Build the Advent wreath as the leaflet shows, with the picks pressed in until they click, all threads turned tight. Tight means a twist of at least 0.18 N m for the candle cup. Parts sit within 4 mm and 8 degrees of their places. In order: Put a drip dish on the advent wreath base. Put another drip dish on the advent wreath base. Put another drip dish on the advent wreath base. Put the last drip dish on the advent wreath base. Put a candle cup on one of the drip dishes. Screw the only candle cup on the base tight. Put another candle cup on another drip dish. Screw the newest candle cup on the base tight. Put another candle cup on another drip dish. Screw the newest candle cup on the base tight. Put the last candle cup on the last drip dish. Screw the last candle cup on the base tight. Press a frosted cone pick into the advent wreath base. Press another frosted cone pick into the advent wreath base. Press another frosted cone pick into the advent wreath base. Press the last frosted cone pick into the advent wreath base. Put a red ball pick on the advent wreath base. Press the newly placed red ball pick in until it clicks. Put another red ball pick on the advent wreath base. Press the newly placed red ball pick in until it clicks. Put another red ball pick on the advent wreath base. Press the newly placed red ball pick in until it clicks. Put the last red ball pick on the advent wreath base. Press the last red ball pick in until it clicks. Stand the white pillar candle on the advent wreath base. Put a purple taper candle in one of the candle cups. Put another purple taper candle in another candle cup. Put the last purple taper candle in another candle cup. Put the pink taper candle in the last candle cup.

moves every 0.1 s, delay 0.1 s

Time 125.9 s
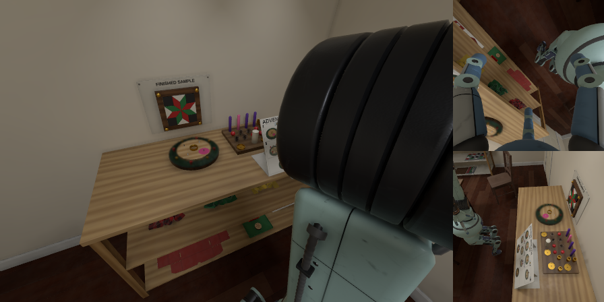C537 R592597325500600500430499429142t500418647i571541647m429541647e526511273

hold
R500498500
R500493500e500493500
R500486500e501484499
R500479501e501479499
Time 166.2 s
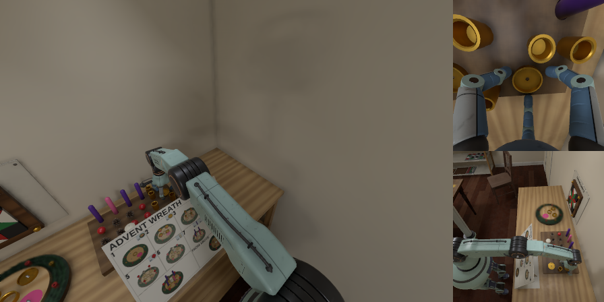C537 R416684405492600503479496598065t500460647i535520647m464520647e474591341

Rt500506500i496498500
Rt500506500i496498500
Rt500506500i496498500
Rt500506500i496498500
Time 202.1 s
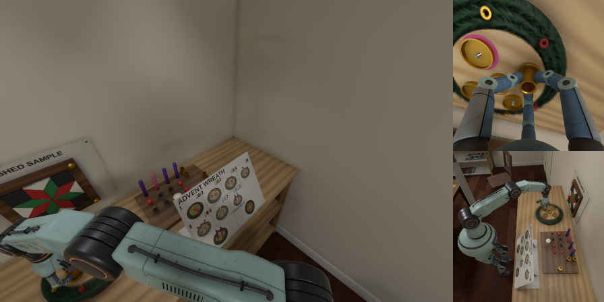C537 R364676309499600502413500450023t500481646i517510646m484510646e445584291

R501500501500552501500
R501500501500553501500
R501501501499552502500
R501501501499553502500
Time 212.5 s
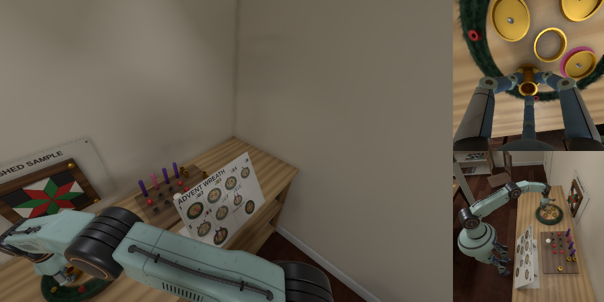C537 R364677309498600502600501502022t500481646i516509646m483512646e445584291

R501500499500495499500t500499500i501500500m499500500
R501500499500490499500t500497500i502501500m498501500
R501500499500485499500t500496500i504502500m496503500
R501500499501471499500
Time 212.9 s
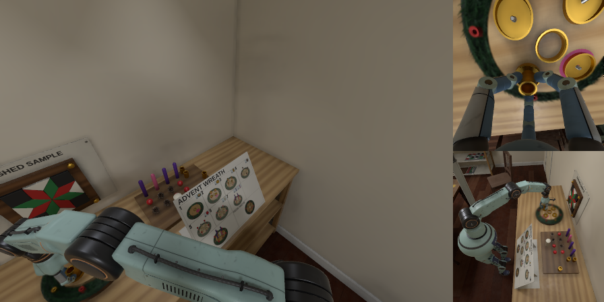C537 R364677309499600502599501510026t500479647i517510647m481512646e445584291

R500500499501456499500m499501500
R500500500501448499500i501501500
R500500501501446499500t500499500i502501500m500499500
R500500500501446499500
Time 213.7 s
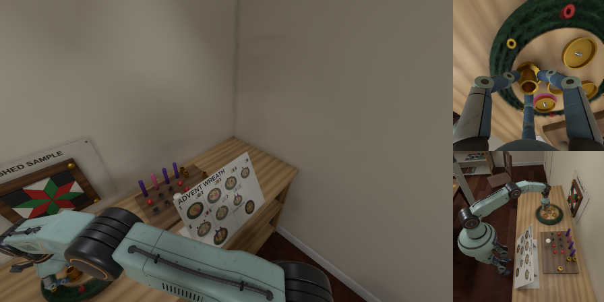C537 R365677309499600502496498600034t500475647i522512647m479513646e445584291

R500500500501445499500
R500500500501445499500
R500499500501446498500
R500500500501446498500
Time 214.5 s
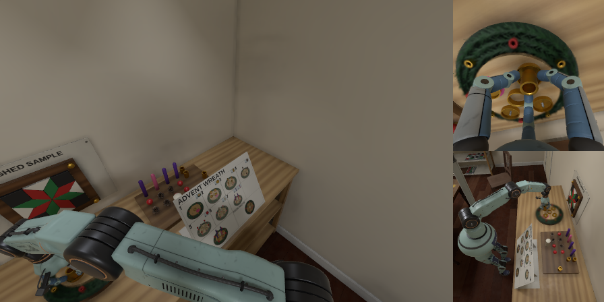C537 R365677309499600503400499499035t500475647i522513647m478513646e445584291

R500500500501445498500
R500500500501445499500
R500500500501445499500
R500500500501445498500
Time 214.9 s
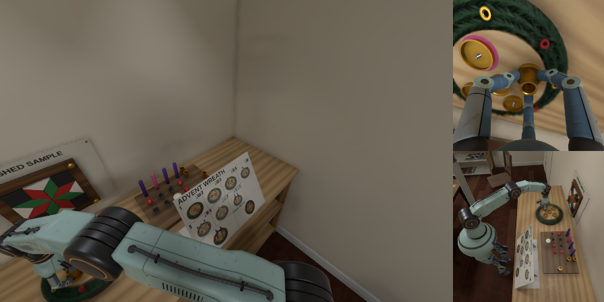C537 R365677309499600503440501420035t500475647i522513647m478513646e445583291

R500500500501446498500
R500500500501446499500
R500500500501446499500
R500500500501446498500
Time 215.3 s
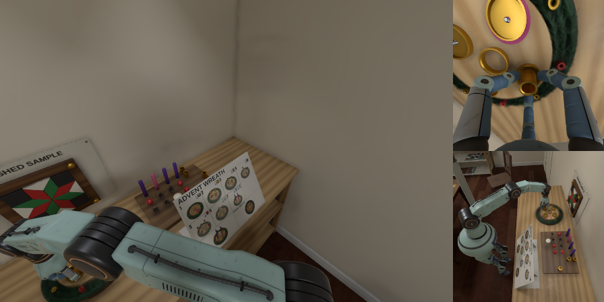C537 R365677309499600502508503400035t500475647i522513647m478513646e445584291

R500500500501445498500
R500500500501445499500
R500500500501447499500
R500500500500463499500
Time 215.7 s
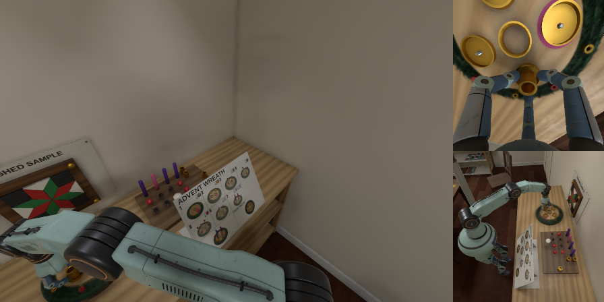C537 R365677309499600503584502446035t500475647i522513647m478513646e445584291

R500500500500486500500
R500500500500497500500
hold
hold
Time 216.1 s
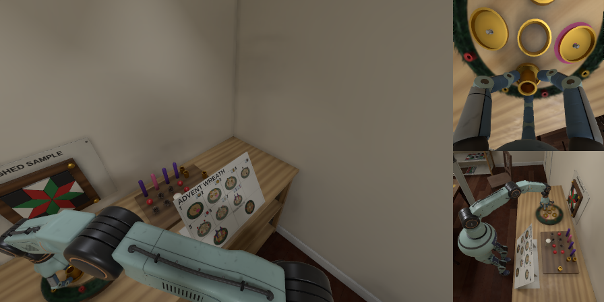C537 R365677309499600502594502466035t500475647i522513647m478513646e445584291

R500500500500503500500t500504500i497498500m502498500
R500500500500506500500t500505500i496497500m503498500
R500500500500509500500t500505500i496497500m503498500
R500500500500513500500i495497500m504498500
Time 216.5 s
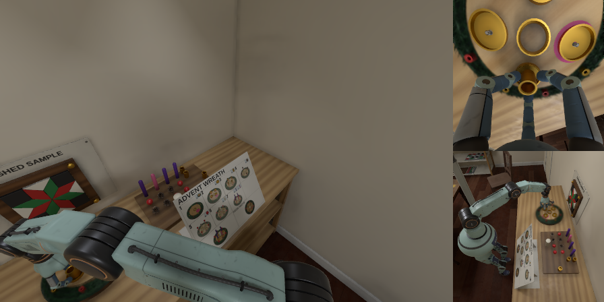C537 R365677309499600502593502462031t500478647i520512647m479512646e445584291

R500500500500522501500t500500499i495498500
R501500500499532501500i495498500m504498501
R501500500499542501500t500504498i497499498m502499499
R500500500499548501500t500508498i492497496m506495497
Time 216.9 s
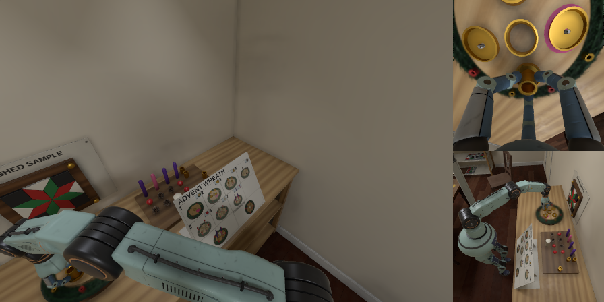C537 R365677309499600502575502434026t500478647i517509647m482511647e445584291

R499500500499552501500t500512496i487494493m512492493
R499500500499552501500i485493492m513491492
R500500500499552501500t500510496
R500500500500552501500m512490493
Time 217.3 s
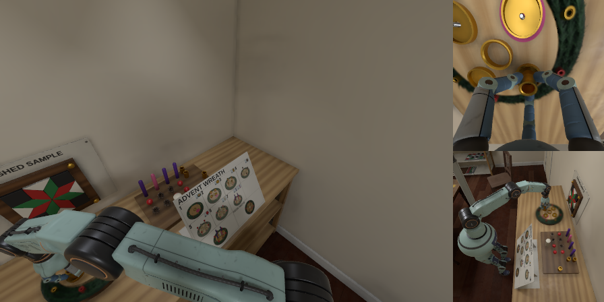C537 R365677309499600502501502400023t500481646i517508646m483512646e445584291

R499500500500553501500i485494493
R499500500499552502500
R500500501499553502500
R500500501499553502500
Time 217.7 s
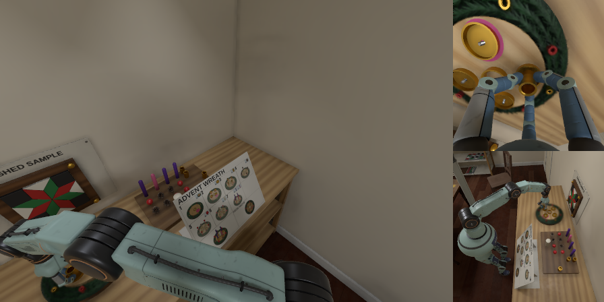C537 R365677309499600503437501422022t500481646i517508646m483512646e445584291

R499500501499551501500
R500500501499552501500
R500500501499553502500
R500500502499553502500i485495493
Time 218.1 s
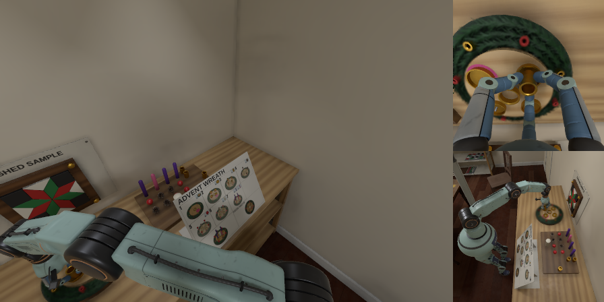C537 R365677308499600502400499499022t500482646i517508646m483512646e445584291

R501500502499552501500
R501500502499552501500
R501500502500552501500
R501500502500552501500
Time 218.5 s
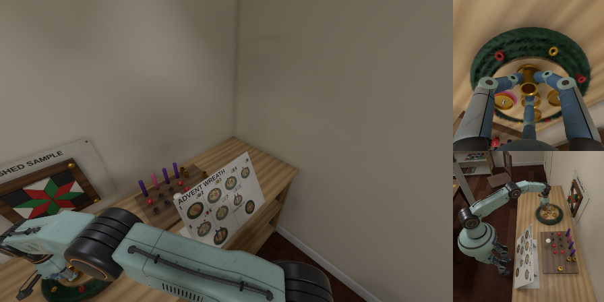C537 R364677308499600502429498570022t500482646i517509647m483512646e445584291

R501500502499553502500
R502500501499552502500i484496493
R502500501500552501500
R502500501500552501500
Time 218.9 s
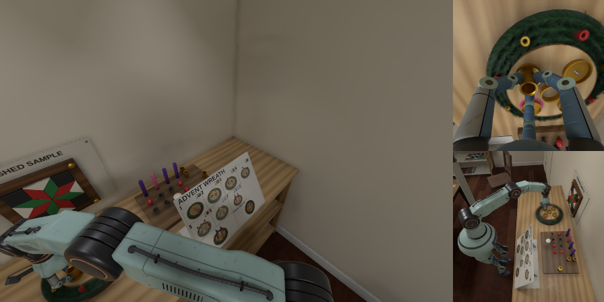C537 R364677308498600502490498599023t500482646i517509647m483512646e445584291

R502500501499552501500
R502500501499553501500
R502500500499552501500
R502500500499553501500
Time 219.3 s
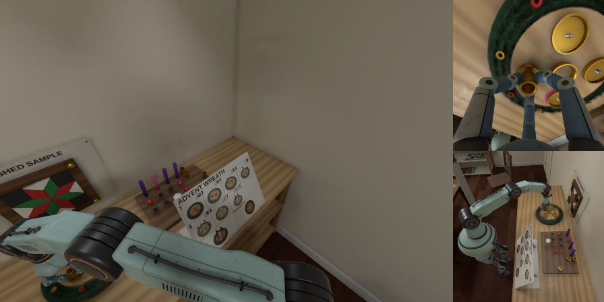C537 R364677309499600502563499578022t500481646i517509647m483512646e445584291

R502500500499552501500
R502500499499549501500
R502500499500530500500t500510495i484497492
hold
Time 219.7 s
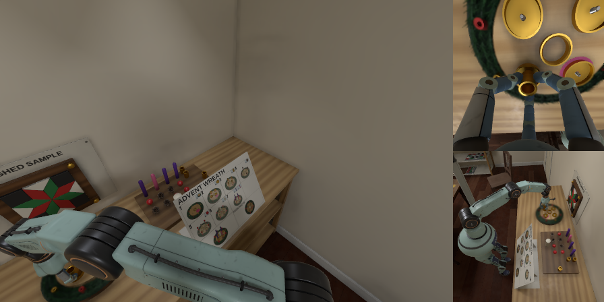C537 R364677309498600502599501512022t500481646i516509647m483512646e445584291

R501500499500502500500
Ri485497493m512492494
hold
R500500500500500500500
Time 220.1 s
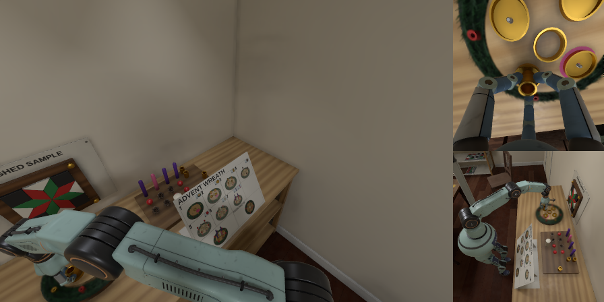C537 R364677309498600502600501502022t500481646i516509646m483511646e445584291

hold
hold
hold
R500500500
hold
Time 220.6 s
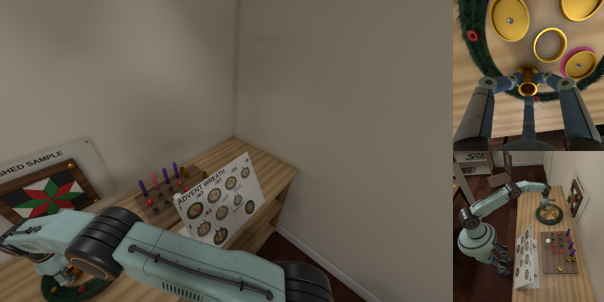C537 R364677309498600502600502502022t500481646i515509646m482511646e445584291

Rm513493494
hold
Ri487496494
R501500499500499500500t500505498i493498497m506497497
R501500498500496499500t500499500i501500500m500499500
R501500498500491499500t500498500i502501500m498501500
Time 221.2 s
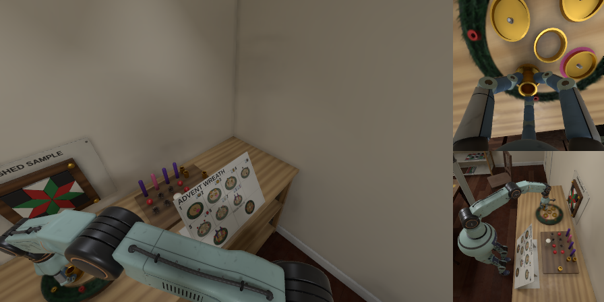C537 R364677309499600502600501504023t500481646i516509646m482512646e445584291

R501500499500487500500t500496500i503502500m496502500
R501500499501476500500
R501500500501462499500m498501500
R500500500501453499500i501501500
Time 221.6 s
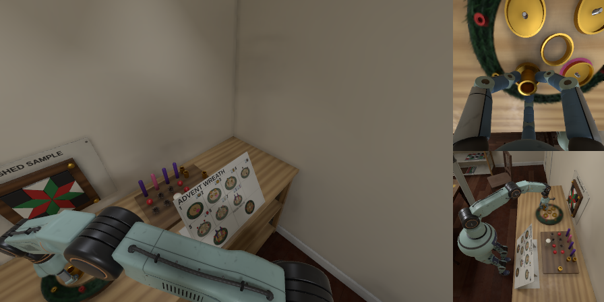C537 R365677309499600502595500532031t500476646i519511646m479513646e445584291

R499500500501451499500i502502500
R499499500501450499500t500499500i503501500
R500500500501450498500
R500500500501451498500t500498500
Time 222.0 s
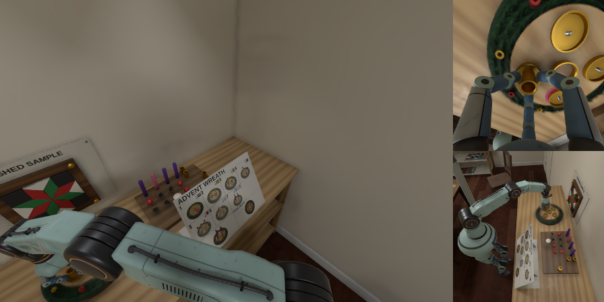C537 R364677309499600503539498592033t500476646i521512647m478513646e445584291

R500500500501451499500
R500500500500450499500
R501500500500451499500t500500501
R500500500501451499500
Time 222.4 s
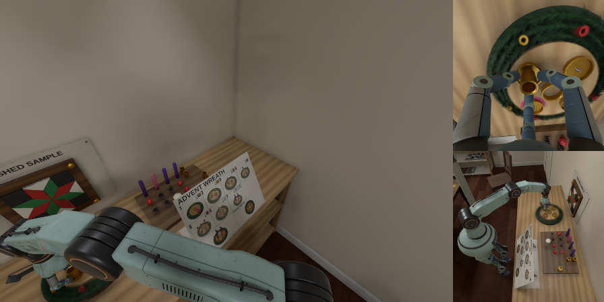C537 R364677309499600502476498597035t500475646i522512647m478513646e445584291

R500500500501450499500
R500500500501451498500
R500500500501450498500
R500500500501450499500
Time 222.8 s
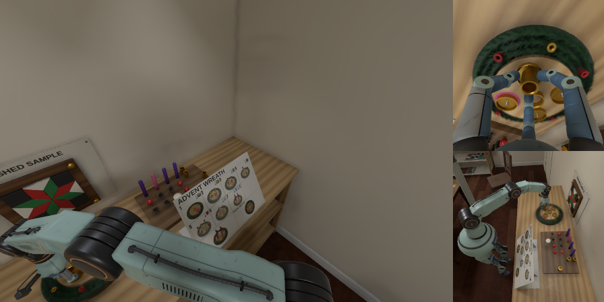C537 R365677309499600502416498555034t500475647i522512647m478513646e445584291

R500500500501451499500
R500500500501451499500
R500500500501450499500
R500500500501450498500
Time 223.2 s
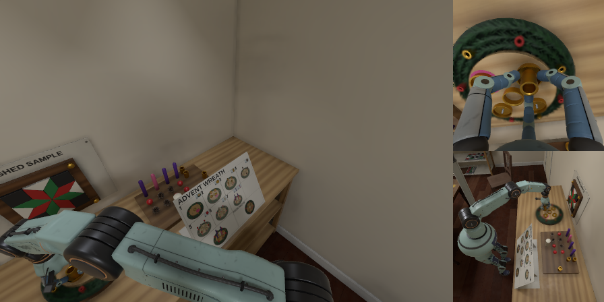C537 R365677309499600503401499484034t500475647i522512647m478513646e445584291

R500500500501450498500
R500500500500464499500
R500500500500483500500
hold
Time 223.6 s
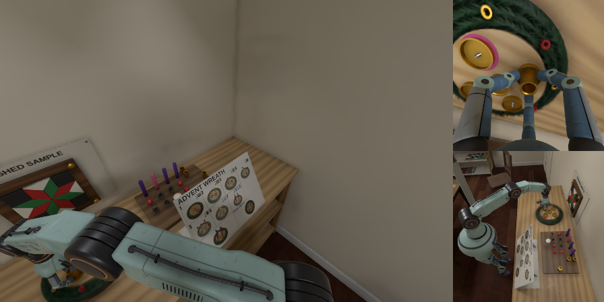C537 R365677309499600502428501430034t500475647i522512647m478513646e445584291

hold
R500500500500501500500t500502500i499500500m500499500
R500500500500503500500t500506500i496498500m503497500
R500500500500505500500
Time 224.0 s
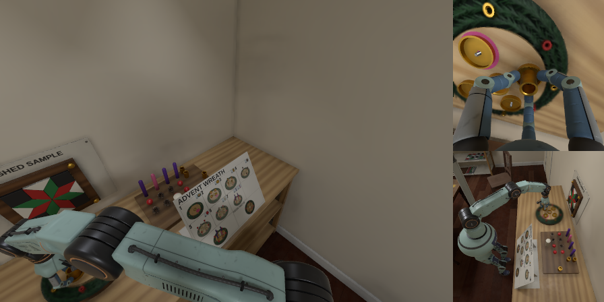C537 R365677309499600502429501430033t500476647i522512647m478513646e445584291

R500500500500508500500t500506500i496498500m504498500
R500500500500513500500t500506500i496497500m504498500
R500500500500523501500t500502499i498499499m501499499
R500500500499532501500t500505497i493497497m506496497
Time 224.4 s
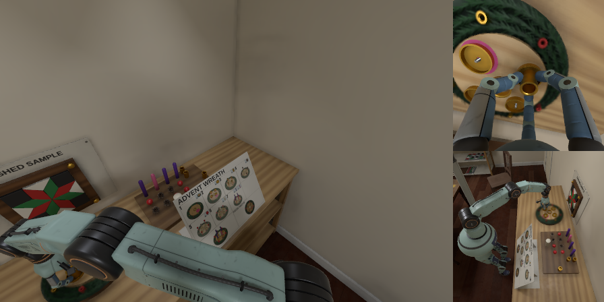C537 R365677309499600503415500448025t500481648i519510647m482512647e445584291

R500500500499541501500t500509495i487494493m510492494
R500500500499548501500t500511494i485493492m513491493
R500500500499551501500i485493493
R500499501499552501500m512491494
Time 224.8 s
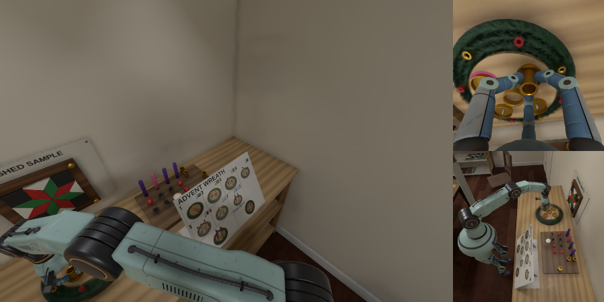C537 R365678309499600502400499504023t500482646i518510646m482511646e445584291

R500499501499552501500t500510496
R500499501499551502500
R500499501500552502500
R500499501499552501500
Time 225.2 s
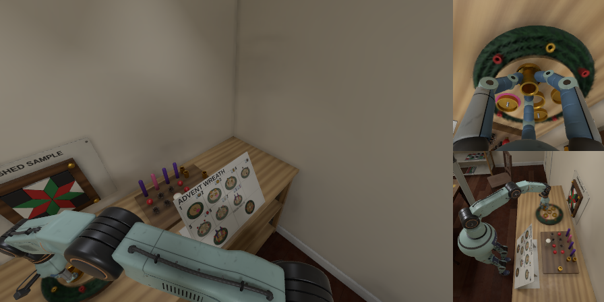C537 R365677309499600502431498572023t500482646i518509646m483511646e445584291

R500500501499552501500
R501500501499552501500
R501500501500552502500i485496493m510491494
R501500501500551501500
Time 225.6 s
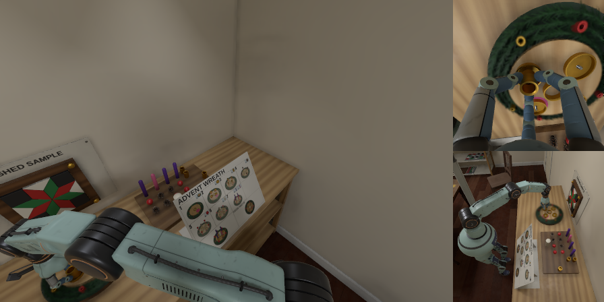C537 R364678309499600502502498600023t500481646i519509646m483511646e445585291

R501500501499551501500
R501500501499552502500
R501500501499552502500m509490495
R500500501499550501500
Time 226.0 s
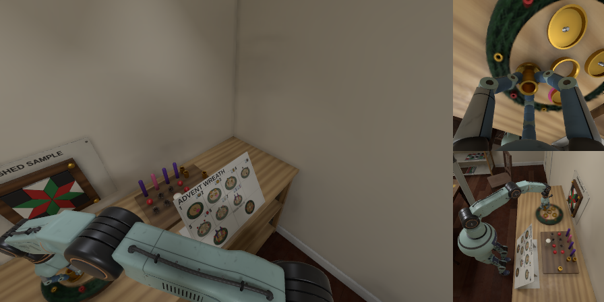C537 R365678309499600502577500564023t500481647i518509646m485512645e445584291

R500500500500487500500m506488496
hold
Ri485496493m509493495
R501500500t500512495i487493494m512497495
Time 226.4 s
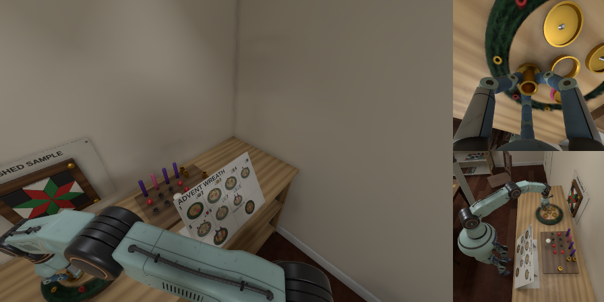C537 R364678309498600502569500572023t500481647i516511646m481506646e445584291

hold
Rt500516492i484490491m517495492
Rt500523487i475484483m526490485
R501500500500501500500i474483482m527489484
R501500500500507500500t500523487m527490484
R501500500500512500500
R501500501500514500500i474483481
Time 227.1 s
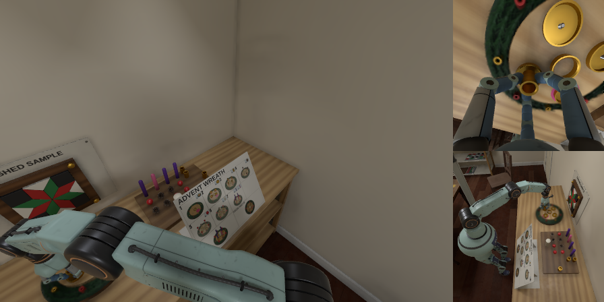C537 R364678308498600502574500567021t500482646i517510646m483507645e445584291

R501500501500515500500
R501500501500515500500
R500500501500515500500
R500500502500515500500i470487481m522487485
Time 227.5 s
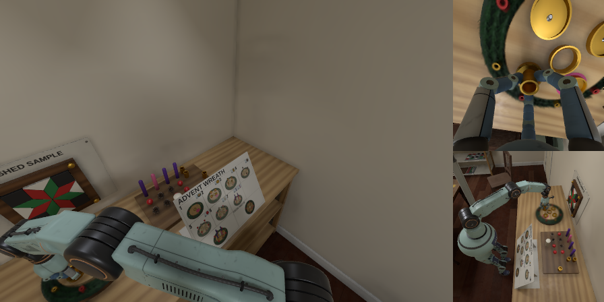C537 R365678308499600502585500552021t500482646i519507646m485509645e445584291

R500499503500514501500
R500500503500511501500i468490481m519484486
R500500501500498500500
hold
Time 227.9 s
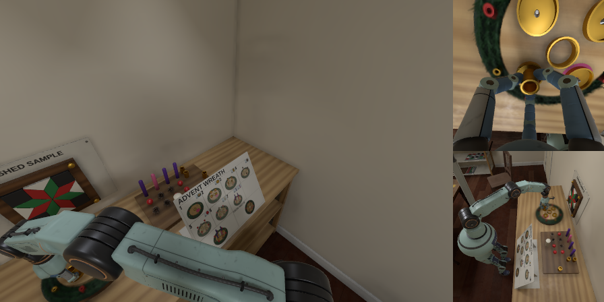C537 R364678308498600502593501536021t500482646i521506646m487511645e445584291

R500500501t501522487i467491481m518483486
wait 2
Rt501517491i476490487m515488490
Rt500506498i490497497m505495498
Rt500499500i501500500m499500500
Rt500497500i502502500m497501500
Rt500495500i504503500m496502500
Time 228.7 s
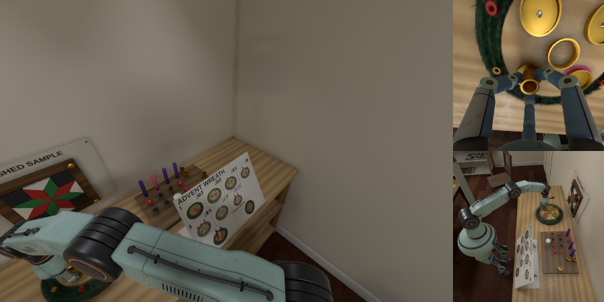C537 R364678308499600502591500541026t500480647i523507646m485511645e445584291

Rt500491500i505506500m491504501
Rt500491500i502505500m491503501
Rt500495500i500504500m494502501
R500498500t500499500
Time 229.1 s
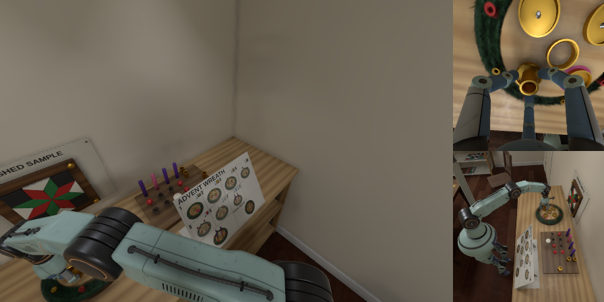C537 R364678308499600502592500540040t500471646i526512646m477514646e445584291

R501490500i499501500m499500500
R503480503
R511473514500497500500
R521470526500492499500
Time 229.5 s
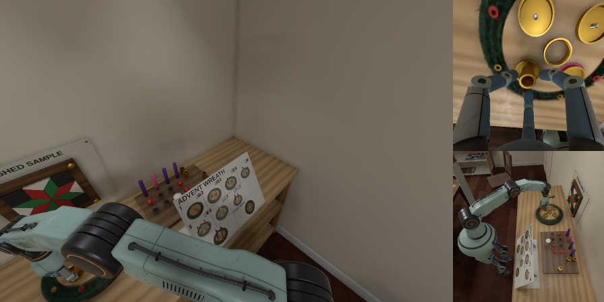C537 R367670311498600502591501542041t500472646i525514646m476514646e447577292

R531475537500485499500
R537483544500478499500
R539490547501474499500
R540493549501472499500
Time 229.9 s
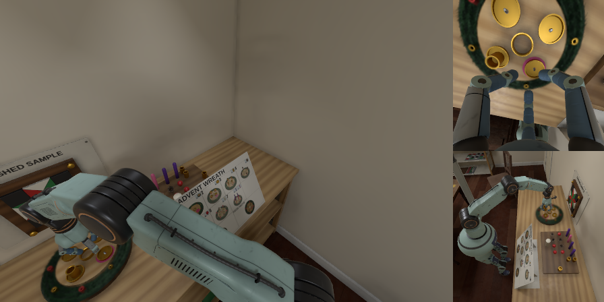C537 R379662326498600502578500563041t500472646i525514646m476514646e454565298

R540495549501471499500
R540497548501471499500
R540498548502471499500
R540497548502472499500
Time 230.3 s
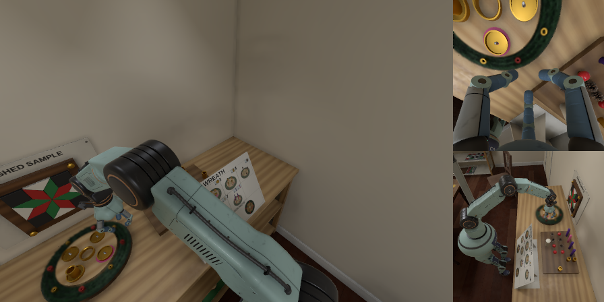C537 R397661347498600502544499590041t500472646i525514646m476514646e463555309

R540497549501472499500
R540497549501471499500
R540497549502471499500
R540497548502471499500
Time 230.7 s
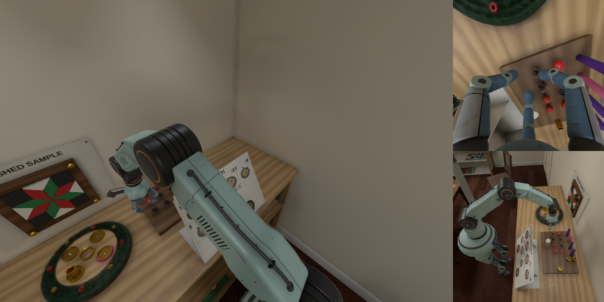C537 R414659369497600503503497600041t500472646i525514646m476514646e473552319

R540497547502471499500
R539497548502472499500
R540497548502471499500
R540498548502471499500
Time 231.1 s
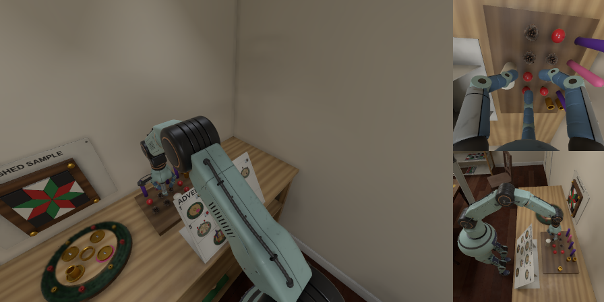C537 R431658390496600504461495592041t500472646i525514646m476514646e482552328

R540497548502472498500
R540498548502471498500
R539499548502471499500
R539501548502472499500
